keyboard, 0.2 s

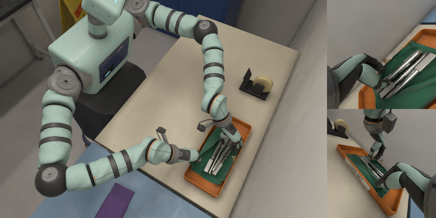R 105 825 304, 29 93 22, 95 -25 -21, 0, tips 9 40 104, 15 39 104, 1 43 108. L 236 825 348, 1 100 -6, -83 4 56, 27, tips 13 -20 104, 18 -60 105, 4 -59 105. Base. Camera 883, -1 85 52, 100 1 0

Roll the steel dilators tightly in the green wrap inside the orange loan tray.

L> f11 s4 k1 e1 x6 thumb 1 -7 -1 index 0 4 -1
